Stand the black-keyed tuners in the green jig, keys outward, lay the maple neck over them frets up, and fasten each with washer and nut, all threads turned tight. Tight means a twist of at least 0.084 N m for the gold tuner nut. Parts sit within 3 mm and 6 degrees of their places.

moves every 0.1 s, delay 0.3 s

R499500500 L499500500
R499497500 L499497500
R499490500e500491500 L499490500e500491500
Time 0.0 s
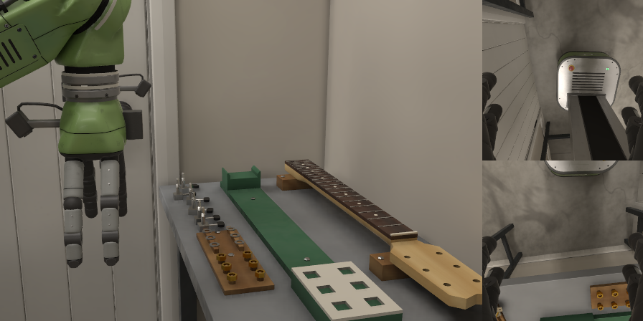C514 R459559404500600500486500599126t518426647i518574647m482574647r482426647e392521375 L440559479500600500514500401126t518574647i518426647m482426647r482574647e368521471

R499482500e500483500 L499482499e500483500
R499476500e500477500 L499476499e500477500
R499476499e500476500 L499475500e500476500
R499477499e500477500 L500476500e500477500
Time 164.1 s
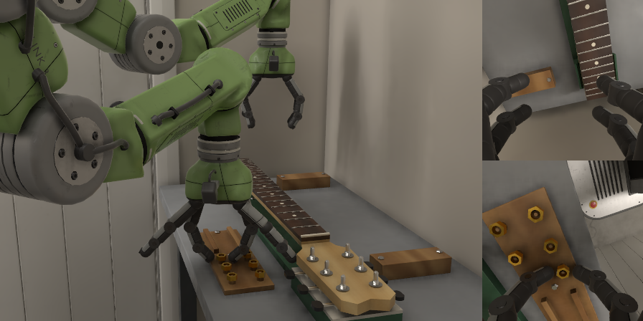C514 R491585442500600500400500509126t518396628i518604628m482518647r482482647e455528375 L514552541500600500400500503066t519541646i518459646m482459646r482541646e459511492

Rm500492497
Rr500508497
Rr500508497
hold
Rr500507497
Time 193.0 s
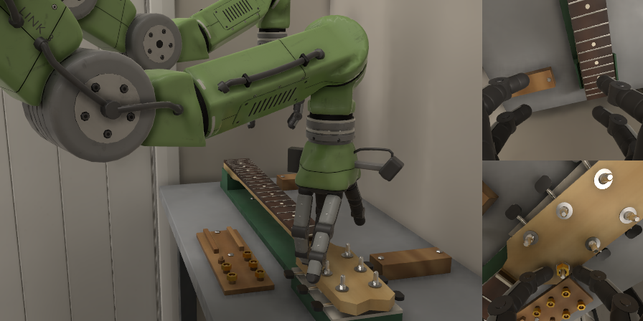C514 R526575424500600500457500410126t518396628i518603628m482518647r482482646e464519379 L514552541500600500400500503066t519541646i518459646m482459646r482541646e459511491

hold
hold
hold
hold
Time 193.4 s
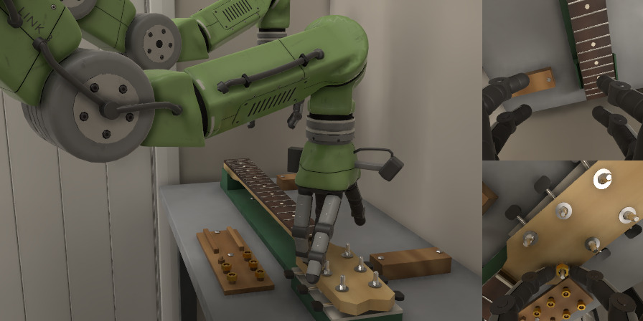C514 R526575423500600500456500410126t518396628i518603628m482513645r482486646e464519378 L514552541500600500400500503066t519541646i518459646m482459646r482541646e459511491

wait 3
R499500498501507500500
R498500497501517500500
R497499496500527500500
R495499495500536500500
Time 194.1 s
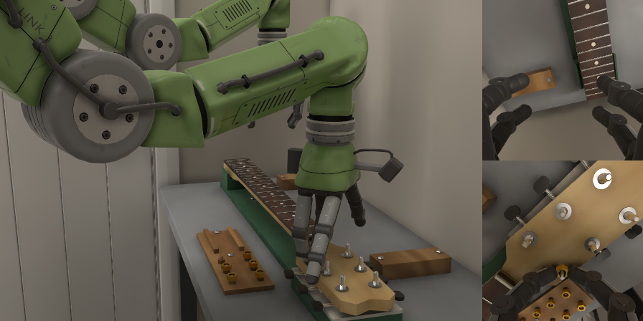C514 R526575423500600500456500410126t518396628i518603628m482512645r482486645e464519378 L514552541500600500400500503066t519541646i518459646m482459646r482541646e458511491

R494499495500544500500
R493499496500549500500
R492500497500552500500
R491500498500553500500
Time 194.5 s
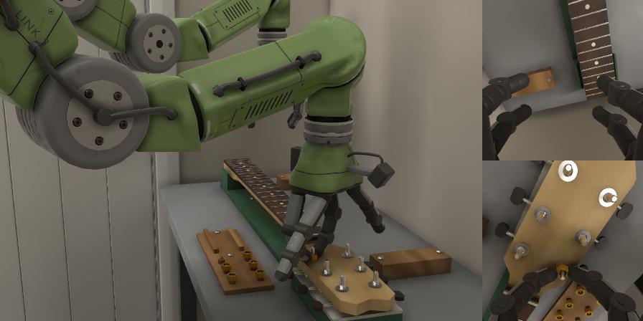C514 R526575422500600500431500428126t518396628i518603628m482513645r482486645e463521377 L514552541500600500400500503066t519541646i518459646m482459646r482541646e459511491

R492499500500552500500
R492499502500552500500
R493500503500552501500
R494500504500552501500
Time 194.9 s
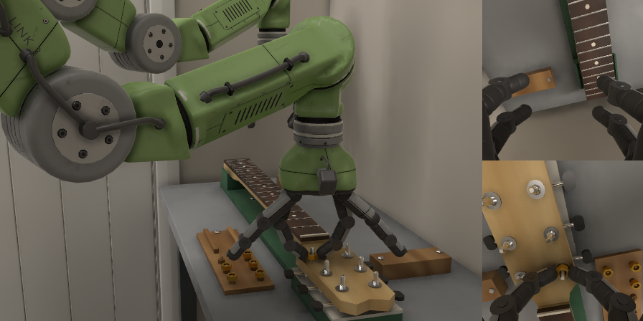C514 R522575421500600500400500506126t518396628i518603628m482513645r482486645e460523376 L514552541500600500400500503066t519541646i518459646m482459646r482541646e459511491

R495500505500552500500
R496499506500553500500
R498499506500552500500
R499500506500553500500
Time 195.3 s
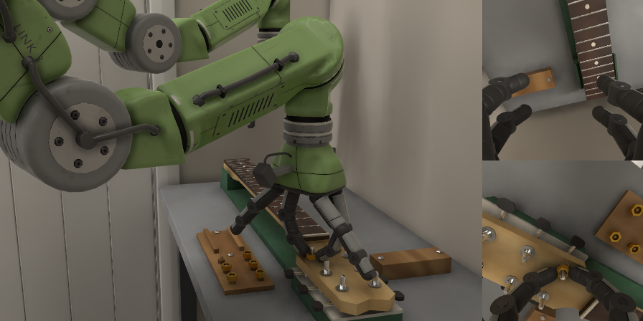C514 R520575422500600500427500568126t518396628i518603628m482513645r482487644e459525375 L514552541500600500400500503066t519541646i518459646m482459646r482541646e459511491

R500500506500553500500
R502499506500548500500
R501499503501530500500
R500500500501511500500
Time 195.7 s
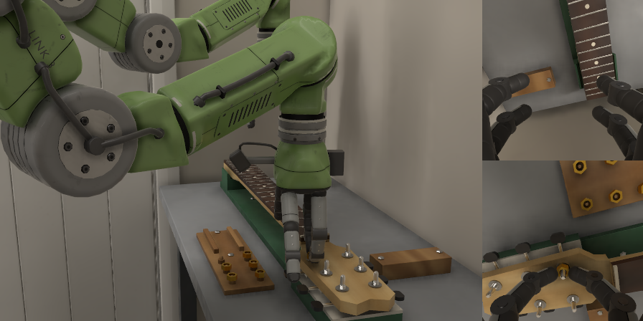C514 R518575426500600499509501600126t518396628i518603628m482513645r482487644e460527377 L514552541500600500400500503066t519541646i518459646m482459646r482541646e459511491

hold
hold
Rm500504500r500496500
Rm500503499r500497499
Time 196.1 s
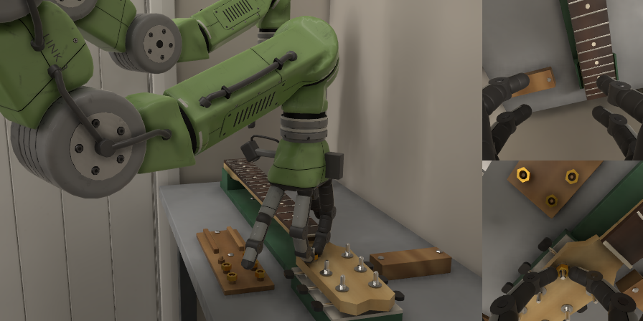C514 R519575428500600500553500585126t518396628i518603628m482513645r482487644e462527378 L514552541500600500400500503066t519541646i518459646m482459646r482541646e459511491

Rm500503499r500497499
Rm500504500r500496500
Rm500503502r500498502
Rm500500501r500500501
Rm500499501r500501501
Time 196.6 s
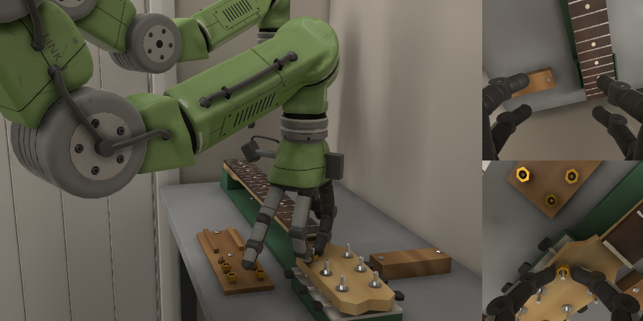C514 R519575428500600500553500585126t518397628i518603628m482517644r482483644e462527378 L514552541500600500400500503066t519541646i518459646m482459646r482541646e459511491

Rm500498501r500500501
Rm500497501
Rm500497501
R499500498m500498501
Rm500500501
Rm500503501
R499498498m500505501
R498495499500499500500
R495494499500493500500m500504500
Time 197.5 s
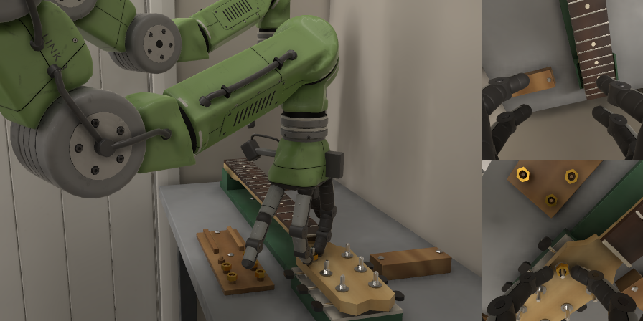C514 R519575428500600500553500585126t518396628i518603628m482516646r482482646e462527378 L514552541500600500400500503066t519541646i518459646m482459646r482541646e459511491

R489495499500484500500m500500499r500500501
R480497498500472500500m500498499
R473498498500461500500
R471499497500455500500
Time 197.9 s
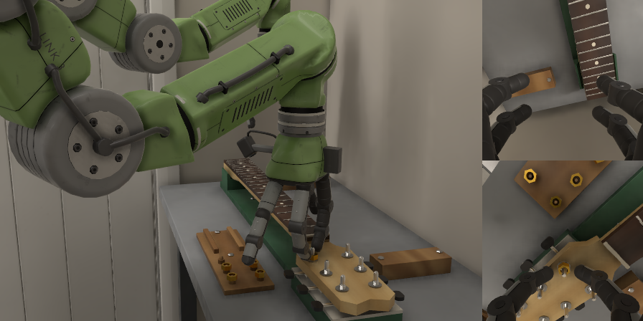C514 R518573428500600500546500589126t518396628i518603628m482520647r482482646e461527378 L514552541500600500400500503066t519541646i518459646m482459646r482541646e459511491

R471499497500452500500
R472501497500451500500
R474503498500453501500
R478507499500458501500
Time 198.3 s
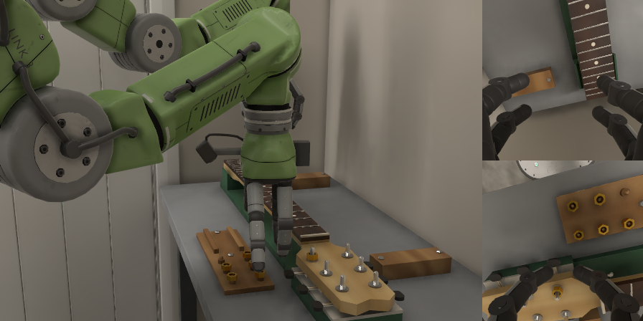C514 R506572427501600500487500599126t518396628i518603628m482518646r482482647e455527373 L514552541500600500400500503066t519541646i518459646m482459646r482541646e459511491

R482510499500465500500
R488512499500478500500
R494512499500490500500
R498507499
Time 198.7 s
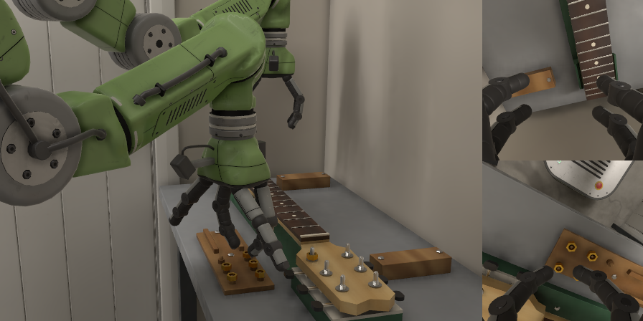C514 R496574427501600500427500569126t518396628i518603628m482518646r482482647e450526367 L514552541500600500400500503066t519541646i518459646m482459646r482541646e459511491

R499502499501499500500
hold
hold
R500504499500501500500
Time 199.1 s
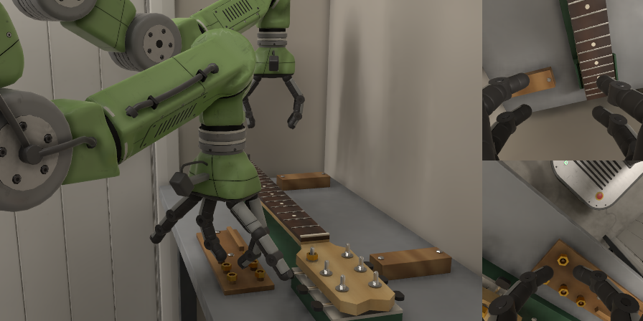C514 R494579427501600500418501557126t518396628i518603628m482518646r482482647e448526365 L514552541500600500400500503066t519541646i518459646m482459646r482541646e459511491

R500510499
R500512499
R499512499
R499509499500500500500
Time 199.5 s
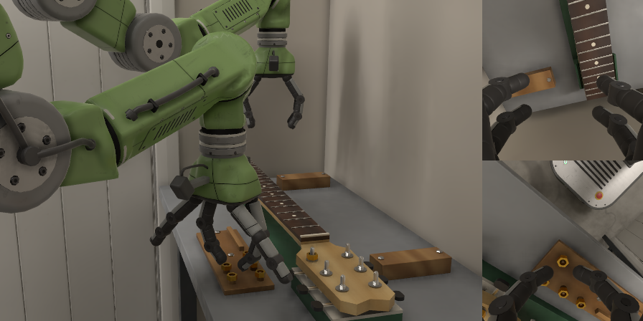C514 R494580427500600500418500557126t518396628i518603628m482518646r482482647e448526365 L514552541500600500400500503066t519541646i518459646m482459646r482541646e459511491

R499505499
hold
hold
hold
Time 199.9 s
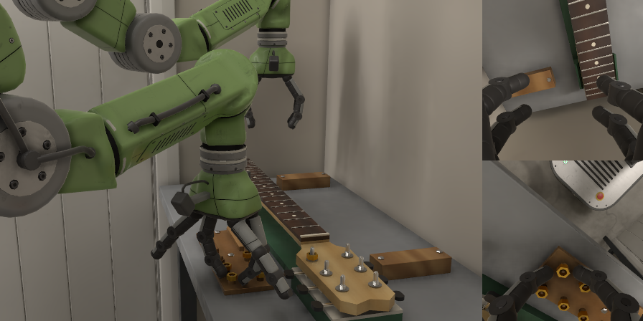C514 R494585427500600500418500557126t518396628i518603628m482518646r482482647e448527364 L514552541500600500400500503066t519541646i518459646m482459646r482541646e459511491

Rm500492497r500508497
hold
Rm500492497r500508497
Rm500492497r500508497
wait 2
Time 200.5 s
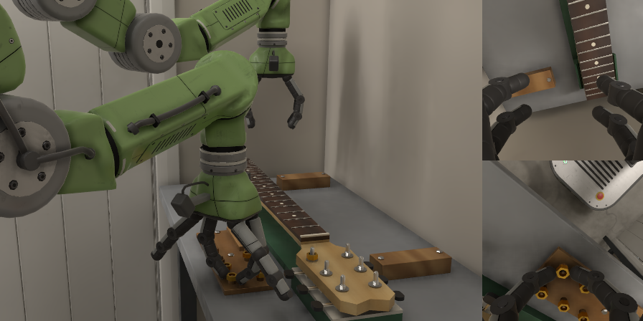C514 R494585427500600500418500557126t518396628i518603628m482514645r482486645e448527364 L514552541500600500400500503066t519541646i518459646m482459646r482541646e459511491

hold
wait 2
R499498499
R499496499
R499493499
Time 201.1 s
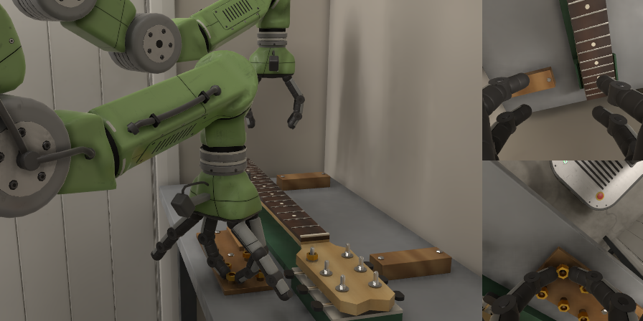C514 R494585427500600500418500557126t518396628i518603628m482513644r482487645e448527364 L514552541500600500400500503066t519541646i518459646m482459646r482541646e459511491

R499490499
R500485499
R501479498500496500500
R510476494500480500500
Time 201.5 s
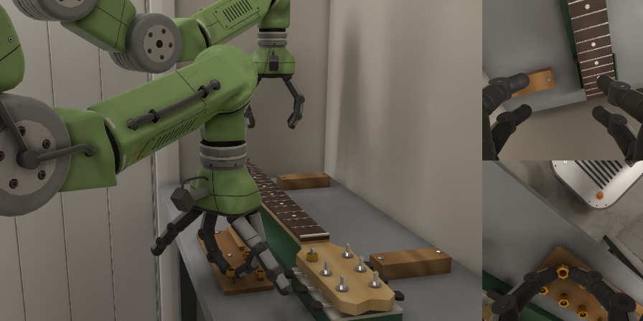C514 R494583427500600500418500557126t518396628i518603628m482513644r482487645e448527364 L514552541500600500400500503066t519541646i518459646m482459646r482541646e459511491

R520476489500463500500
R525483487499452500500
R527491488499448500500
R527496490500447500500e509488509
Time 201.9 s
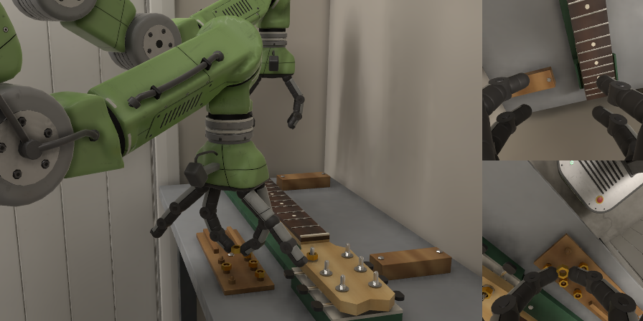C514 R497573425500600501408500538126t518396628i518603628m482513644r482487645e448525365 L514552541500600500400500503066t519541646i518459646m482459646r482541646e459511491

R527497491500447500500
R526498492500447499500
R525499494500447499500
R524500494500447499500
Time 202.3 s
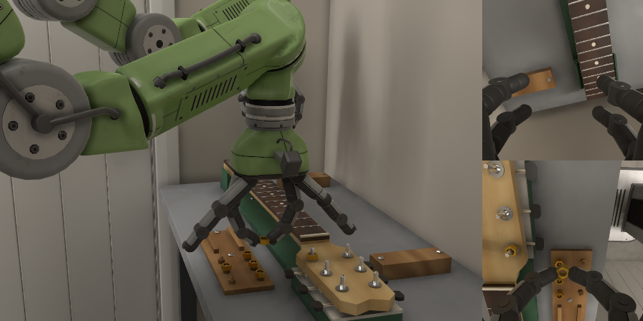C514 R509570420499600500407499462126t518396628i518603628m482513644r482487645e452521370 L514552541500600500400500503066t519541646i518459646m482459646r482541646e459511491

R523500495500447499500
R520500497500450499500
R518500497501453500500
R514500497501460500500
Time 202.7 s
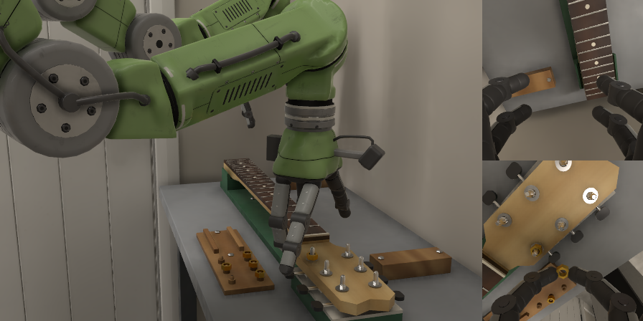C514 R519570418499600500454500411126t518396628i518603628m482513644r482487645e457517374 L514552541500600500400500503066t519541646i518459646m482459646r482541646e459511491

R510501497500469499500
R507501498500479499500
R503501498500487500500
R500501498500494500500
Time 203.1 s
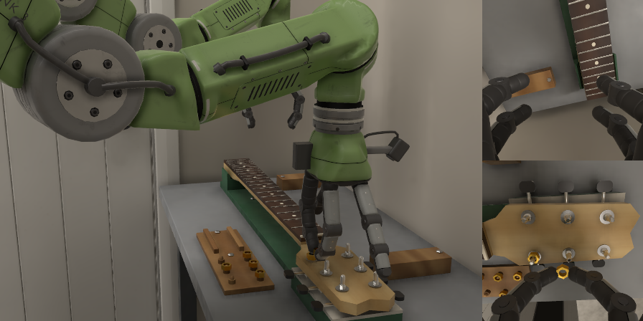C514 R528570417499600500528500404126t518396628i518603628m482513644r482487645e463514376 L514552541500600500400500503066t519541646i518459646m482459646r482541646e459511491

hold
hold
R499503499
R498507499
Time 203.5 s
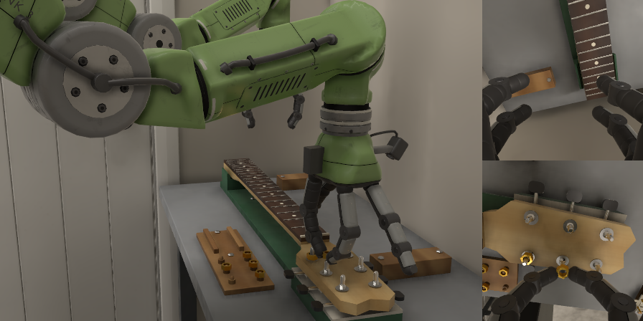C514 R530571417499600500544500410126t518396628i518603628m482513644r482487645e464513377 L514552541500600500400500503066t519541646i518459646m482459646r482541646e458511491

R498509499
R499508499501499499500
R499506499
R500503499500501500500
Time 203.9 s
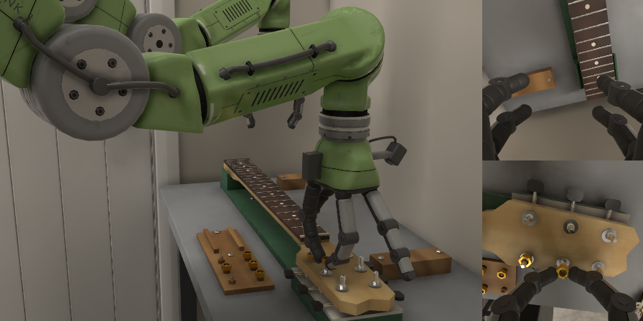C514 R529572417499600500544500410126t518396628i518603628m482513644r482487645e464514377 L514552541500600500400500503066t519541646i518459646m482459646r482541646e459511491

R500501499500503500500
R500501498500506500500
R500501497500513500500r500505498
R500501496500521500500
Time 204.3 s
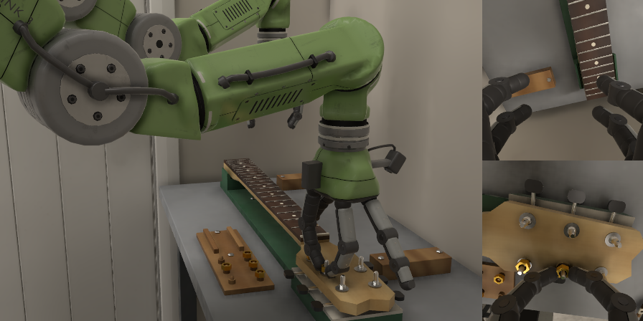C514 R530575417500600500543500410126t518396628i518603628m482513644r482488644e464515377 L514552541500600500400500503066t519541646i518459646m482459646r482541646e459511491

R500501494500532499500
R499500493500542499500
R498501492500551500500m500494498
R497501491500556500500r500504499
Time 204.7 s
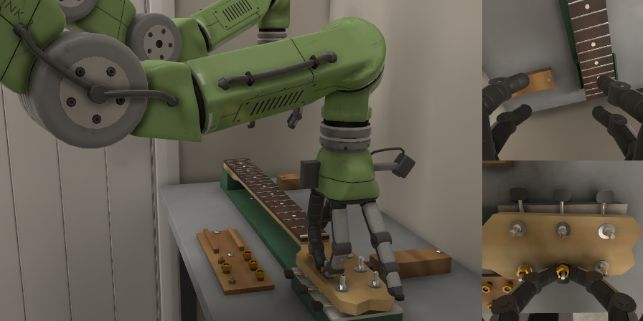C514 R530575416500600500520500402126t518396628i518603628m482513644r482488644e464516376 L514552541500600500400500503066t519541646i518459646m482459646r482541646e459511491

R495500492500557500500
R493501493500558500500
R492501495500558500500
R492501496500557501500
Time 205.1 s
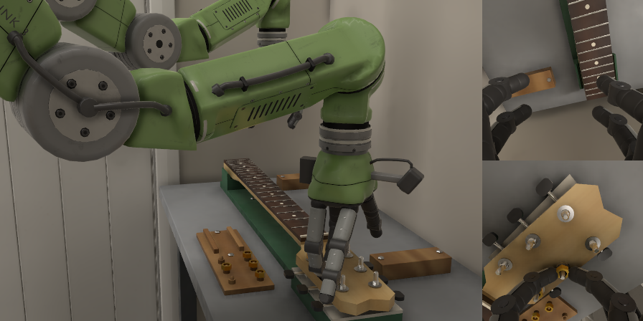C514 R529575413500600500445501416126t518396628i518603628m482513644r482487644e462518375 L514552541500600500400500503066t519541646i518459646m482459646r482541646e459511491

R492501498500556501500
R492500499499556500500
R491500501499557500500
R492501503500557501500
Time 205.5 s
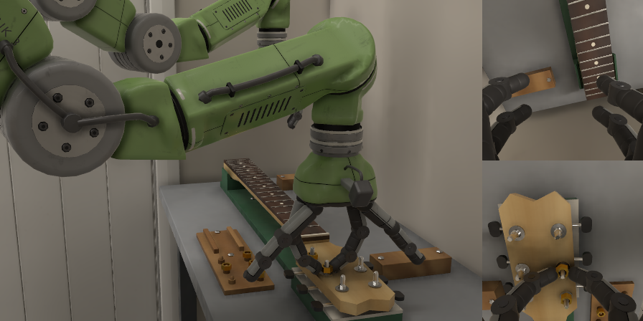C514 R526575411500600501401500488126t518396628i518603628m482513644r482487644e459521373 L514552541500600500400500503066t519541646i518459646m482459646r482541646e459511491

R493501504500557501500
R494501505500556500500
R496500506500556500500
R497500506500557501500
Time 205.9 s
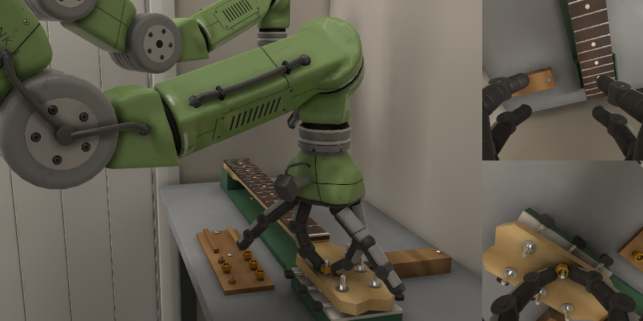C514 R523575412500600500420500560126t518396628i518603628m482513644r482487645e457523373 L514552541500600500400500503066t519541646i518459646m482459646r482541646e459511491

R499500507500557501500
R500500506500557500500
R502501506501557500500
R503500505501556500500
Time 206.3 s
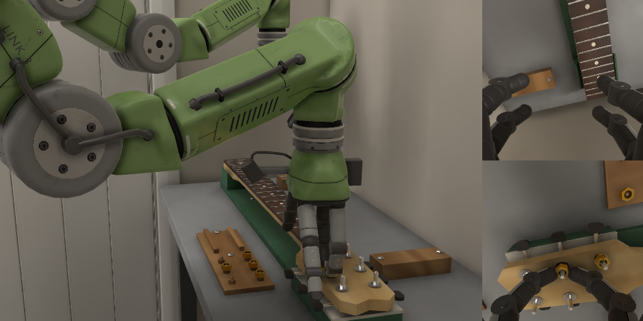C514 R522575415500600500504500600126t518396628i518603628m482513644r482487645e458526373 L514552541500600500400500503066t519541646i518459646m482459646r482541646e459511491

R504500504500556500500r500503499
R506500503500556500500
R507500501501557500500
R506500500501553500500
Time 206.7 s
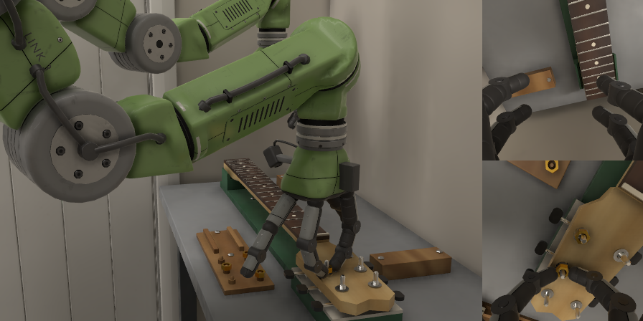C514 R523575418500600500579500562126t518396628i518603628m482513644r482487645e460527375 L514552541500600500400500503066t519541646i518459646m482459646r482541646e459511491

R503500499500533500500
hold
R499500500
hold
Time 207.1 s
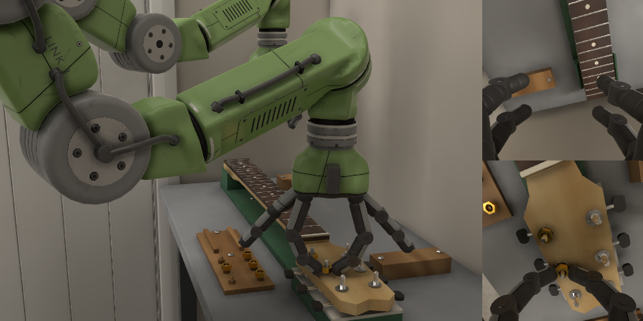C514 R526575419500600500599500487126t518396628i518603628m482513644r482487644e463528377 L514552541500600500400500503066t519541646i518459646m482459646r482541646e458511491

Rm500503499r500496499
hold
Rm500503499
Rm500504499r500496500
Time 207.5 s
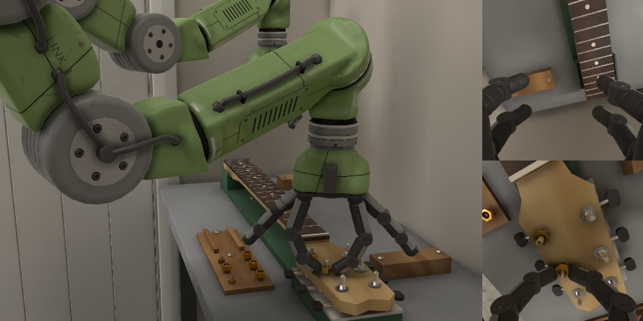C514 R527575419500600500599500483126t518396628i518603628m482513644r482487644e464528377 L514552540500600500400500503066t519541646i518459646m482459646r482541646e458511491

Rm500505500r500498501
Rm500503502r500500502
Rm500499501r500501501
Rm500498501r500503501
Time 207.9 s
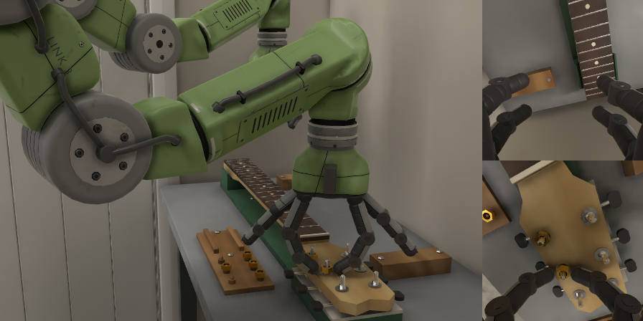C514 R526575419500600500599500484126t518397628i518603628m482517643r482482644e464528377 L514552541500600500400500503066t519541646i518459646m482459646r482541646e458511491

Rm500499501r500503501
Rr500503501
Rm500501501r500502501
Rr500500501
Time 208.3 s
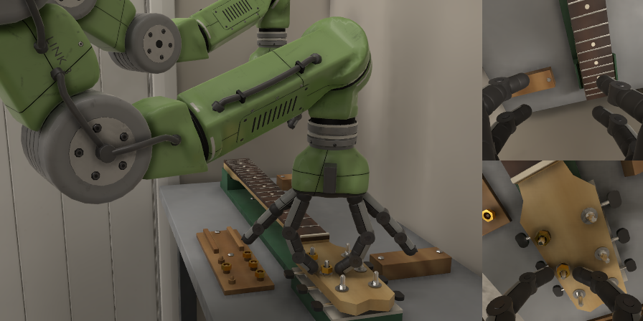C514 R526575419500600500599500484126t518396628i518603628m482518645r482483645e464528377 L514552541500600500400500503066t519541646i518459646m482459646r482541646e458511491

Rr500498501
R500501498500499499500r500496501
R498498499500488499500r500495501
R495496499500475500500r500494501
R493496498501460500500r500497500
R492498497501448500500m500500501r500501500
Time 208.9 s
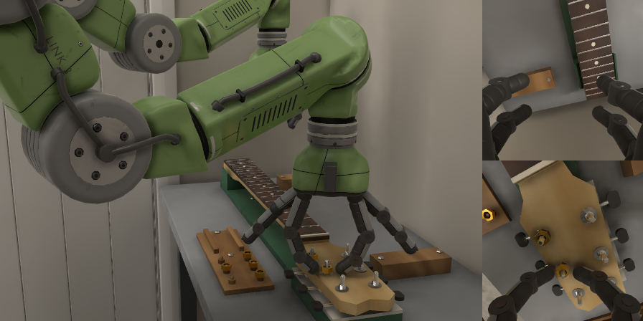C514 R526575419500600500599500487126t518396628i518603628m482518645r482483646e464528377 L514552541500600500400500503066t519541646i518459646m482459646r482541646e459511491

R492499496500443500500r500503500
R492499495500442500500r500503500
R494500493500443500500
R496500491500443500500
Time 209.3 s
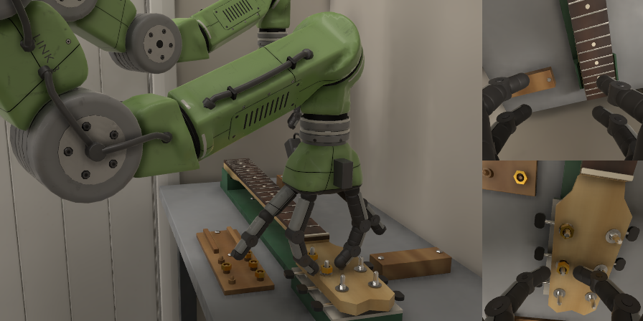C514 R524574419500600500587500550126t518396628i518603628m482519646r482479646e462528376 L514552541500600500400500503066t519541646i518459646m482459646r482541646e459511491

R498500491500442500500
R499500491500443500500
R501499491500443500500
R502499491500442500500e499491499
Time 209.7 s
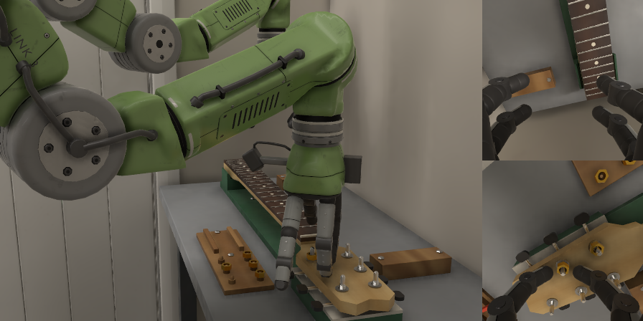C514 R522574416500600500516500599126t518396628i518603628m482518646r482482646e459526374 L514552541500600500400500503066t519541646i518459646m482459646r482541646e459511491

R504500492500442500500
R505500494500443500500
R507500495500443499500
R508499496500442499500
